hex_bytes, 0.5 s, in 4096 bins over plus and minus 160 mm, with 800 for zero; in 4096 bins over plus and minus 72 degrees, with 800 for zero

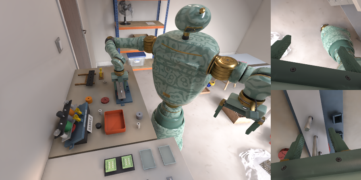R -98 584 738, 0 100 -1, 98 0 20, 58. L 409 441 334, 0 100 0, -73 0 69, 110. Base. Camera 1528, 1 63 77, 100 -2 0

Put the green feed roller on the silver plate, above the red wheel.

7FF7FD7618008008007E3800800800800800800000800800800
